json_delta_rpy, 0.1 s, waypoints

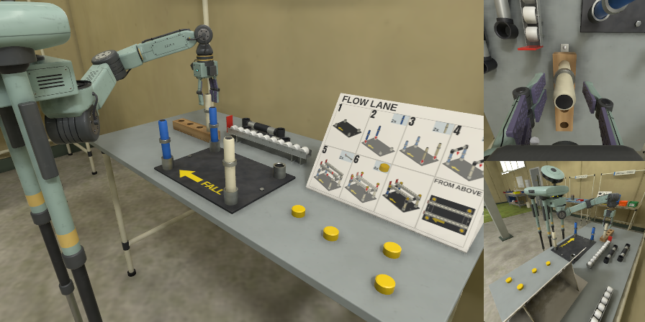R 764 72 175, 0 0 -100, -100 2 0, 55. Base. Camera -47 -928 485, 64 64 -42, 70 -71 -2

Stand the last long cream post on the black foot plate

{"arm": {"position": {"x": -0.2, "y": 0.3, "z": 0.7}, "rotation": {"roll": 0.0, "pitch": 0.2, "yaw": -0.4}, "grip": 0.07}, "base": {"forward": -0.3, "left": 0.0, "turn_left": 0.0}}
